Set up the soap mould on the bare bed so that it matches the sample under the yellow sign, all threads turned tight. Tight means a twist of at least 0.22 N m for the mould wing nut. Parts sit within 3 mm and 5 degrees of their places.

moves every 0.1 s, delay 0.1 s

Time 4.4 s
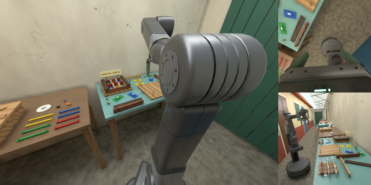C532 R523549371500600500591500460110e518509281 E524532

hold
R500498499
R500494499e500494500
R500488500e500487500
R501482500e500481500
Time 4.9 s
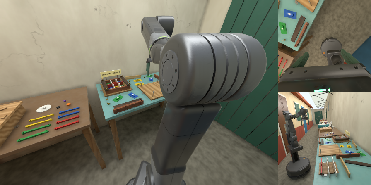C532 R523549371500600500591500460110e518510281 E524532

R501478499e500479500
R500474499e500479501
R500475499e500480501
R500478500e500480501
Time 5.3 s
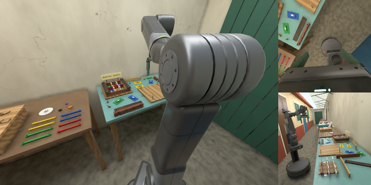C532 R523548371500600500591500460110e518510281 E524532

R500480500e500480500
R500480500e500480500
R501481499e500480500
R501480499e500480500
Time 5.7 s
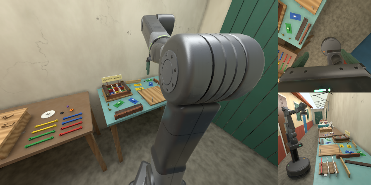C532 R523548371500600500591500460110e518510281 E524532

R500479499e500480500
R500480500e500480500
R500481500e500480500
R501480499e500480500
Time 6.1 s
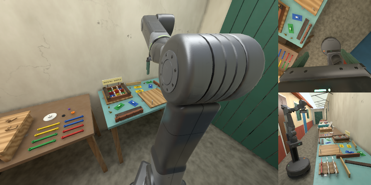C532 R523548371500600500591500460110e518510281 E524532

R501479499e500480500
R500480499e500480500
R500481500e500480500
R500482500e500480500
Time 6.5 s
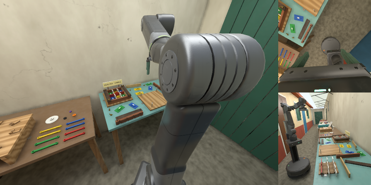C532 R523548371500600500591500460110e518510281 E524532

R500486499e500480499
R500491499e500486498
hold
hold
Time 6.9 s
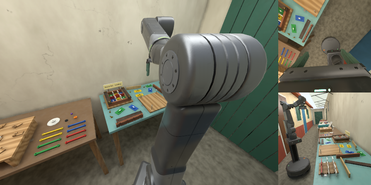C532 R523550371500600500591500460110e518509281 E524532

hold
hold
hold
E490503
E469508
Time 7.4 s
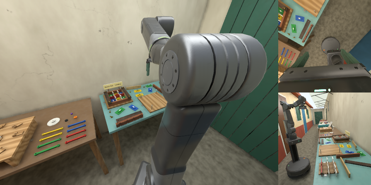C532 R522549371500600500592500460110e518509281 E524532

E440515
E409523
E382530
E360536
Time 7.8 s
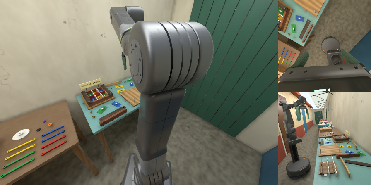C536 R481548374500600500599500487110e502507286 E508536

R501500500 E346540
E340541
E342541
E353538
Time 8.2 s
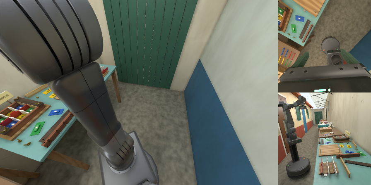C546 R391543334500600500586500551110e462503278 E469546

E371533
E395527
E425519
E457511
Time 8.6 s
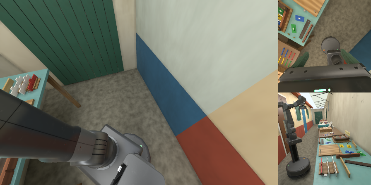C554 R350540265500600500546500589110e440499255 E438555

hold
hold
hold
hold
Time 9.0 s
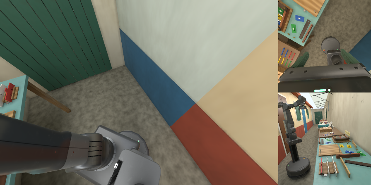C556 R347540250500600500536500593110e437499250 E432556

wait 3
B500498503
B501495507
B502492511
B503489516
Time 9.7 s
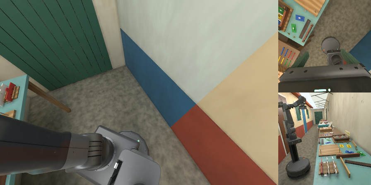C556 R347540250500600500536500593110e437499250 E432556

B503487521
B504484525
B504480529
B505477534
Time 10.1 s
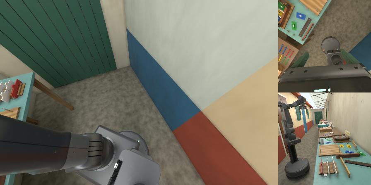C556 R347540250500600500536500593110e437499249 E432556

B506475538
B507473542
B508470546
B509467550
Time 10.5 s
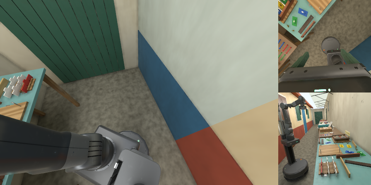C556 R347540250500600500536500593110e437499249 E432556

B509464554
B509462557
B510461560
B512459564
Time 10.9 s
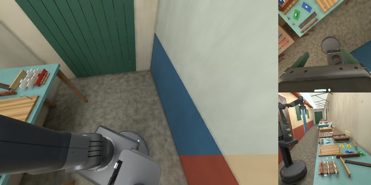C556 R347540250500600500536500593110e437499248 E432556

B512456567
B512454569
B513453572
B514452575
